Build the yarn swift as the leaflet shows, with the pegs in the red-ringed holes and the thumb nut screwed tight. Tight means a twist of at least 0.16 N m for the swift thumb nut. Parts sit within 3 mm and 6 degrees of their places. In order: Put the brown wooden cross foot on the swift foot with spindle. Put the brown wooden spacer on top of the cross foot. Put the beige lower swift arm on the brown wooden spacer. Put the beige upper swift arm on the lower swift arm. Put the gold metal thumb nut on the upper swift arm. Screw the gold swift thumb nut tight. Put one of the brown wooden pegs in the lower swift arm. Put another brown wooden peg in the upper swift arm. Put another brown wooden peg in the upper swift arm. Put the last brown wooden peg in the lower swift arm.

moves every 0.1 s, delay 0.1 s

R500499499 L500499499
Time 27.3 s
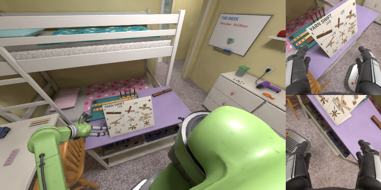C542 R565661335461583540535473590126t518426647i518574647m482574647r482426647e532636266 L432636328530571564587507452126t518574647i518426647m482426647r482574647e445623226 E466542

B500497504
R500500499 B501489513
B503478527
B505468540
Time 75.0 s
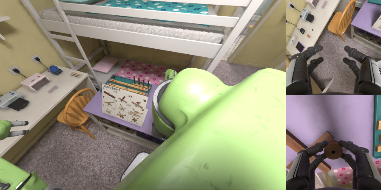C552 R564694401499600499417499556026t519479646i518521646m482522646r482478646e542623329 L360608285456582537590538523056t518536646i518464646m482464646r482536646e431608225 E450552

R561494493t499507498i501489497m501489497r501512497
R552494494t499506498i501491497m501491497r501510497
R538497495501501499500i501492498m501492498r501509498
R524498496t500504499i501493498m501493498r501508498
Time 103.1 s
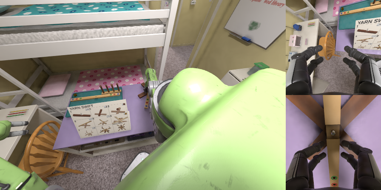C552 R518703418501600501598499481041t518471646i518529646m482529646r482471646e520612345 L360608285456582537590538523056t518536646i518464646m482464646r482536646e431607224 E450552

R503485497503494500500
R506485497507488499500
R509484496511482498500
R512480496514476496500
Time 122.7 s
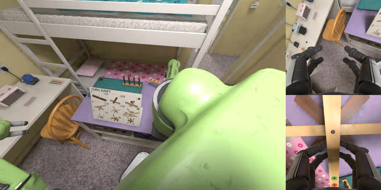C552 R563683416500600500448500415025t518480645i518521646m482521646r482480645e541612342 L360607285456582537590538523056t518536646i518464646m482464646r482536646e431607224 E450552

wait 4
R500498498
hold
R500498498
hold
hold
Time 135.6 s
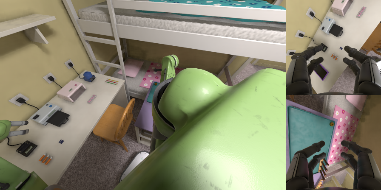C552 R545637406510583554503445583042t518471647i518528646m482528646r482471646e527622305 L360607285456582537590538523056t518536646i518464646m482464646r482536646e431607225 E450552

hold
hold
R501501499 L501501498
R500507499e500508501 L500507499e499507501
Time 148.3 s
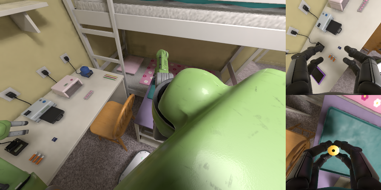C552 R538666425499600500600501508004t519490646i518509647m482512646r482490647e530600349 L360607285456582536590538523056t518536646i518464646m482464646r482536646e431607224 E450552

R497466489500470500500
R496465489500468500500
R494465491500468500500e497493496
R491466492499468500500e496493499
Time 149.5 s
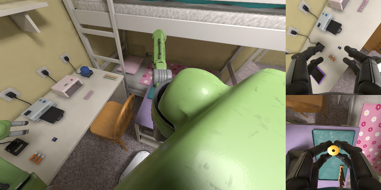C552 R526632418500600500525500597003t519490646i518509647m482512646r482490647e525591344 L360608285456582536590538523056t518536646i518464646m482464646r482536646e432607224 E450552

hold
R500498499500500500500
hold
hold
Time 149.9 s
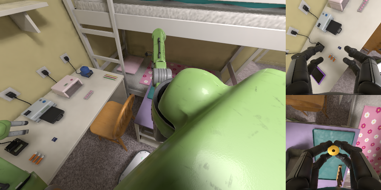C552 R526631418500600500522500598003t519491645i518509647m482512646r482490647e524589344 L360607285456582537590538523056t518536646i518464646m482464646r482536646e431607224 E450552

B496497497
B488493491
B479487484
B471483478
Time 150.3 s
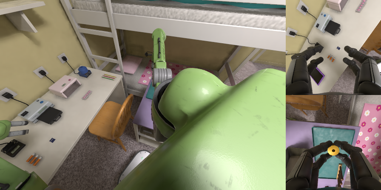C552 R527631418501600500522500598003t519491645i518509647m482512646r482490647e527589343 L361608285457582537590537523056t518536646i518464646m482464646r482536646e434607224 E450552

B463478473
B455474468
B450471463
B445469460
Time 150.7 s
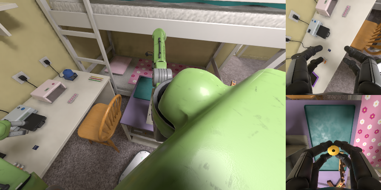C552 R527631418500600500522500598003t519491645i518509647m482512646r482490647e525589343 L361607285456582537590538523056t518536646i518464646m482464646r482536646e432607224 E450552

B442467458
B440466456
B439466454
B440466455
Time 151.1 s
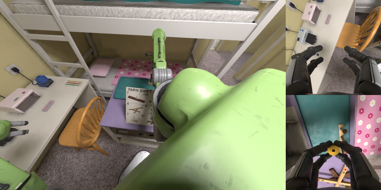C552 R526631418500600500522500598003t519491645i518509647m482512646r482490647e524589343 L360607285456582536590538523056t518536646i518464646m482464646r482536646e431607224 E450552

B442467457
B445468459
B449471462
B455474467
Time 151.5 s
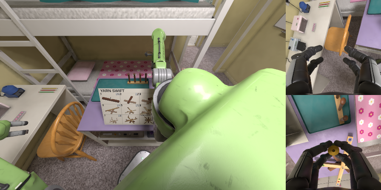C552 R525631418500600500522500598003t519491645i518509647m482512646r482490647e518589344 L359607285456582536590538523056t518536646i518464646m482464646r482536646e427607224 E450552

B462478472
B470482477
B478487483
B486491490
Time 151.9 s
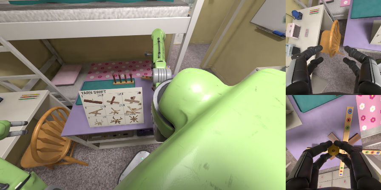C552 R525631418499600500522500598003t519491645i518509647m482512646r482490647e522589344 L359607285456582537589538523056t518536646i518464646m482464646r482536646e429607225 E450552

B494496496
B496493495
Rt499505498i501488495m501492498r501513495 L498501499 B491484488
B483473480
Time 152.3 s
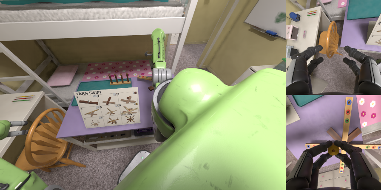C552 R527630419501600500522500598003t519491645i518509647m482512646r482490647e527589345 L360608285457582537590537523056t518536646i518464646m482464646r482536646e434607226 E450552

B477463473
B471455467
Ri501488495m501492497r501513495 B467449463
Ri501488495m501492497r501513495 B465447461
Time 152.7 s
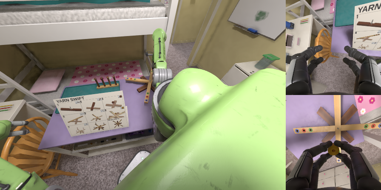C552 R527631418500600500522500598003t518490645i518509647m482512647r482490647e520589343 L361607285456582537590538523056t518536646i518464646m482464646r482536646e429607222 E450552

Ri501488495m501492496r501513494 B465446460
Ri501488495m501491496r501513494 B465447460
Ri501488496m501492497r501513495 B467450463
Ri501488495m501492497r501512495 B472457467
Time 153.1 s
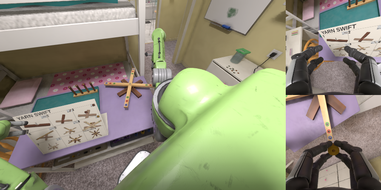C552 R526631418500600500522500598003t518490645i518510647m482512646r482490647e524589343 L360607285456582536590538523056t518536646i518464646m482464646r482536646e431607224 E450552

Ri501488495m501492497r501512495 B477464473
Ri501488495m501492497r501513495 B483473480
Ri501488495m501492497r501513495 B490483488
Ri501488495m501492497r501513495
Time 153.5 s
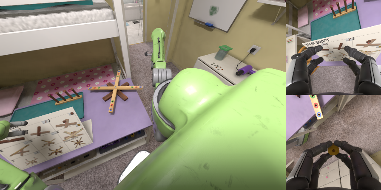C552 R524631418499600500522501598003t518490645i518509647m482512646r482490648e520589343 L359607284456582536589538523056t518536646i518464646m482464646r482536646e428607223 E450552

Ri501488495m501492497r501513495
Ri501488495m501492497r501513495
Ri501488495m501492497r501513494
Ri501488495m501491497r501513494
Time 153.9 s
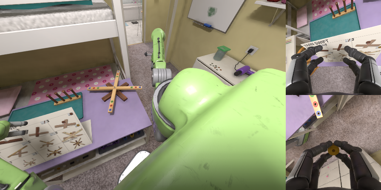C552 R526630418500600500522500598003t518490645i518509647m482512646r482490648e525589344 L360608285456582537590537523056t518536646i518464646m482464646r482536646e432607225 E450552

Ri501488495m501491497r501513494
Ri501488495m501491497r501512495
Ri501488495m501491497r501512495
Ri501488495m501491497r501512495
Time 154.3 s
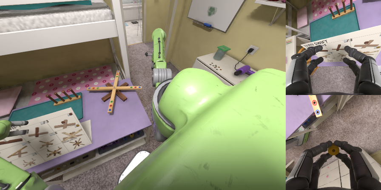C552 R526631418500600500522500598003t518490645i518509647m482512647r482490647e524589344 L360607285456582536590538523056t518536646i518464646m482464646r482536646e431607224 E450552

Ri501488495m501491496r501512494
Ri501488495m501491496r501512495
R501502499i501488495m501491496r501512495e500503501 L502502499e500503501
R501509499i501488495m501492497r501513495e500510501 L501510499e499511501
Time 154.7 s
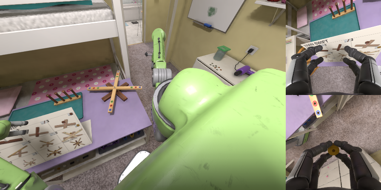C552 R526631418500600500522500598003t518490645i518509647m482512646r482490647e524589344 L360607285456582537590538523056t518536646i518464646m482464646r482536646e431607225 E450552

R500517498i501488495m501492497r501513495e500518501 L500518498e499518501
R500520498i501488495m501492497r501513495e500521501 L499521498e499521501
R500516498i501488495m501492497r501513495e500518501 L500518498e499518501
R500509498i501488495m501492497r501513495e500512501 L500511498e499512501
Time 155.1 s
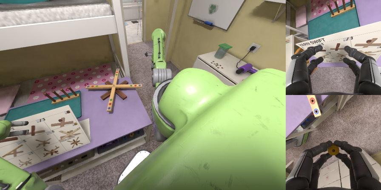C552 R526631418500600500522500598003t518490645i518509647m482512646r482490648e524588344 L360608285456582536590538523056t518536646i518464646m482464646r482536646e431606224 E450552

Ri501488495m501492497r501513495
Ri501488495m501492496r501513494
Ri501488495m501492496r501513494
Ri501488495m501491497r501513494
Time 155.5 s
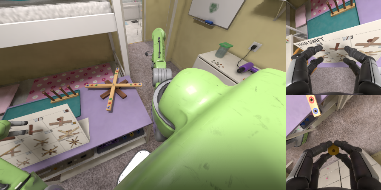C552 R526630418500600500522500598003t518490645i518509647m482512646r482490647e524589344 L360607285456582537590538523056t518536646i518464646m482464646r482536646e431607225 E450552

Ri501488495m501491497r501512495 L500500499
R498499499500498500500i501488495m501491497r501512495
R495499499500494500500i501488495m501491497r501512495
R489500500500488500500i501488495m501491497r501512495
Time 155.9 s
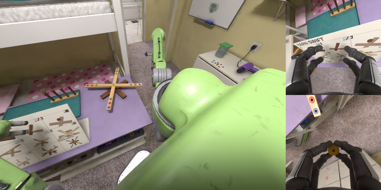C552 R525631418500600499520501598003t518490645i518509647m482512646r482490647e524589344 L360607285456582537590538523056t518536646i518464646m482464646r482536646e431607225 E450552

R482501501501481500500i501488495m501491496r501512495
R476502501501475500500i501488495m501491496r501512495e488502503
R472502500500471500500i501488495m501491496r501512495e486500502
R470503499500468500500i501488495m501491497r501512495e485500503
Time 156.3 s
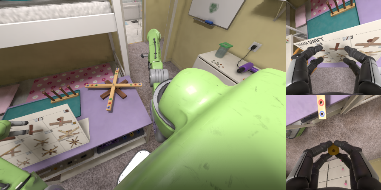C552 R517632419500600500489500599003t518490645i518509647m482512646r482490647e521590345 L360607285456582537590538523056t518536646i518464646m482464646r482536646e431607224 E450552

R470504498500466500500i501488495m501491497r501512495e485502500
R470504496500466500500i501488495m501491497r501512495e485506500 Le499499501
R471505495500466500500i501488495m501491496r501512495e485509500 Le499498501
R472506493500466501500i501488495m501491496r501512495e486506497
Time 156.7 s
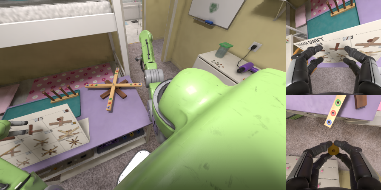C552 R504634419501600500443501582003t518490645i518509647m482512647r482490647e514591345 L360607285456582536590538523056t518536646i518464646m482464646r482536646e431607224 E450552

R472506492500466501500i501488495m501491496r501512495
R472507491500466501500i501488495m501491497r501512495
R472507491500467500500i501488495m501491497r501512495
R472507491500467500500i501488495m501491497r501512495
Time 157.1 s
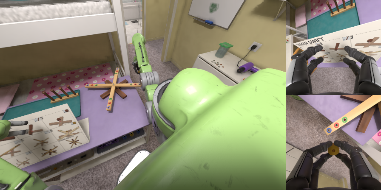C552 R491638416500600500408500539003t518490645i518509647m482512647r482490647e507595343 L360607285456582537590538523056t518536646i518464646m482464646r482536646e431607224 E450552

R472507491500466501500i501488495m501491496r501512495
R472507491500466501500i501488495m501491496r501512495
R472507492501466500500i501488495m501491496r501512495
R472507492501466500500i501488495m501491497r501512495
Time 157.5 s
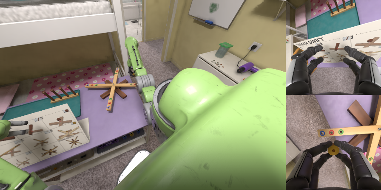C552 R479641413500600500401500490003t518490645i518509647m482512646r482490647e502600342 L360607285456582537590538523056t518536646i518464646m482464646r482536646e432607224 E450552

R472507491500467500500i501488495m501491497r501512495
R472506492500467501500i501488495m501491497r501512495
R472506493500466501500t499504498i501488495m501491496r501512495
R472507493500466500500i501488495m501491496r501512495
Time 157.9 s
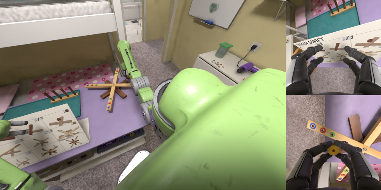C552 R466645410500600499418499443003t518490645i518509647m482512647r482490647e496602341 L360607285456582537590538523056t518536646i518464646m482464646r482536646e432607224 E450552

R472507493501466500500i501488495m501491496r501512495
R471506493501467501500i501488495m501491496r501512495
R471506493500467501500t500505498i501488495m501491497r501512495
R472507494501466500500i501488495m501492497r501512495
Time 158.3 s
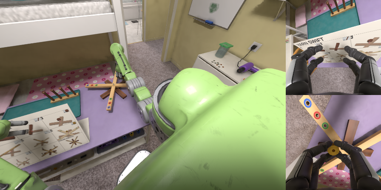C552 R456648408500600499449499414003t518490645i518509647m482512646r482490647e491604341 L360607285456582537590538523056t518536646i518464646m482464646r482536646e432607224 E450552

R472507494501466500500i501488495m501492497r501512495
R471507494501466501500i501488495m501491496r501512495
R471506495500466501500i501488495m501491496r501512495
R473506495501468500500i501488495m501491496r501512495
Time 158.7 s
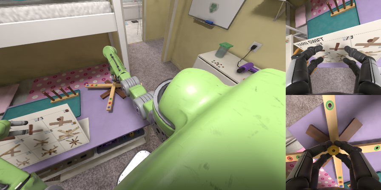C552 R442652406500600499504499400003t519490645i518509647m482512646r482490647e482601342 L360607285456582537590538523056t518536646i518464646m482464646r482536646e432607224 E450552

R476506495501472500500i501488495m501492497r501512495
R482505496501478501500i501488495m501492497r501513495
R488503497501485501500i501488495m501492497r501513495
R494502498501492500500i501488495m501492497r501513495
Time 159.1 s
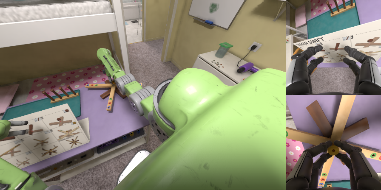C552 R433655405500600500536500407003t519490645i518509647m482512646r482490648e478598342 L360607285456582537590538523056t518536646i518464646m482464646r482536646e432607224 E450552

R498500498500497500500i501488495m501492497r501513495
Ri501488495m501492496r501513494
Ri501488495m501492496r501513494
Ri501488495m501492497r501513494
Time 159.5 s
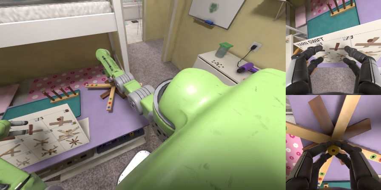C552 R433655405500600499539499408003t519490645i518509647m482512646r482490648e477597342 L360607285456582537590538523056t518536646i518464646m482464646r482536646e432607224 E450552

Ri501488495m501492497r501512495
Ri501488495m501491497r501512495
Ri501488495m501491497r501512495
Ri501488495m501491497r501512495
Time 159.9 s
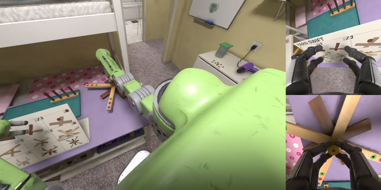C552 R433655405500600500539500408003t519490645i518509647m482512646r482490647e477597342 L360607285456582537590538523056t518536646i518464646m482464646r482536646e432607224 E450552

Ri501488495m501491497r501512495
Rt499505498i502488495m501491497r502512495
R502499499i502488495m502491496r502512495
Ri502488495m502491496r502512495
